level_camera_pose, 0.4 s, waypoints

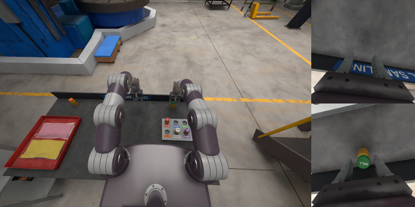R 172 794 563, 0 100 0, -100 0 2, 62. L -155 750 553, 0 100 0, -100 0 2, 54. Base. Camera 879, 0 82 57, 100 0 0
R543698391500600500400500502062 L461688388500600500400500502054 B500500500

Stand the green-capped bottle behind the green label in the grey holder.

R543707391500600500400500502062
